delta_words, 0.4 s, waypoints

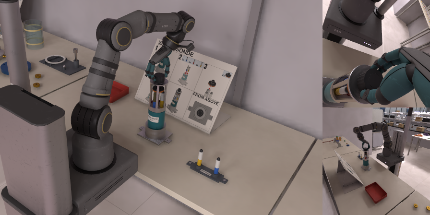R 36 617 1208, 10 99 4, -92 11 -38, 36, tips 13 15 104, 20 63 105, 6 64 105. Base. Camera 889, 4 53 85, 100 -7 0

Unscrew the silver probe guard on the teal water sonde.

R right 1 cw 45 open 16t500493500i500510500m500510500 B500500500
